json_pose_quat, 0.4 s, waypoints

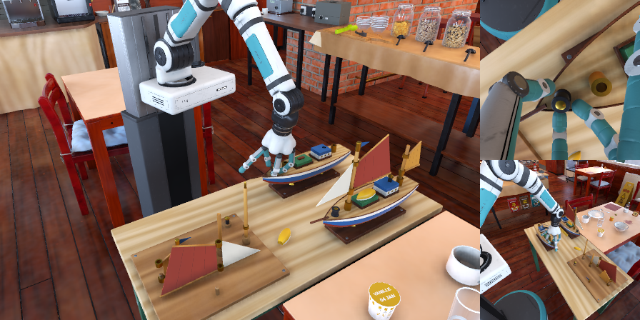R 537 7 95, -21 3 -98, 96 -18 -21, 29, tips 0 -23 147, 108 -35 134, 13 18 146, -14 18 147, -104 -34 137. Base. Camera 1147 -763 713, -60 61 -51, 72 70 -2
{"arm": {"position": [0.537, 0.007, 0.095], "rotation": [0.078, -0.765, -0.636, 0.070], "gripper": 0.029, "thumb": [0.000, -0.023, 0.147], "index": [0.108, -0.035, 0.134], "middle": [0.013, 0.018, 0.146], "ring": [-0.014, 0.018, 0.147], "little": [-0.104, -0.034, 0.137]}, "base": [0.000, 0.000, 0.000]}

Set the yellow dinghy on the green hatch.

{"arm": {"position": [0.538, 0.006, 0.128], "rotation": [0.063, -0.795, -0.600, 0.063], "thumb": [0.000, -0.022, 0.147], "index": [0.112, -0.036, 0.130], "middle": [0.013, 0.018, 0.147], "ring": [-0.013, 0.019, 0.146], "little": [-0.112, -0.036, 0.130]}}
